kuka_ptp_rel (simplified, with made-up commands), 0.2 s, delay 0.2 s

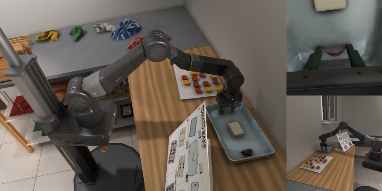R joints -11 70 41 0 69 86, 767 66 27, 0 0 -100, -97 -26 0, 54. Torso joints 531. Base. Camera 540 -705 938, -17 69 -71, 99 11 -13

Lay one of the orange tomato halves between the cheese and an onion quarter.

PTP_REL {A1 -2.27, A2 -1.52, A3 -0.92, A4 0.00, A5 2.45, A6 2.75}
GRIP(43.9)
